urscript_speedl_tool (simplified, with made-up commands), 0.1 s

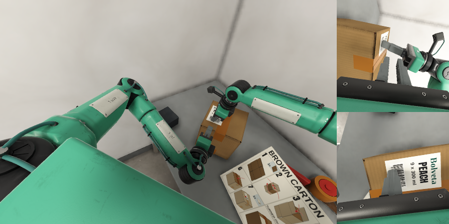R 226 571 431, -19 98 11, 48 0 88, 0. L 176 529 334, 48 15 87, 7 -99 13, 16. Base. Head 26 50. Camera 796, 0 77 64, 100 0 0

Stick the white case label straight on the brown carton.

right: speedl(in_tool([-0.002, -0.003, 0.009, 0.00, 0.00, 0.00]), a=5)
right: rq_move(255)
left: speedl(in_tool([0.000, 0.000, 0.000, 0.00, 0.00, 0.00]), a=5)
left: rq_move(218)
set_base([0.000, 0.000, 0.00])
set_head([0.00, 0.00])
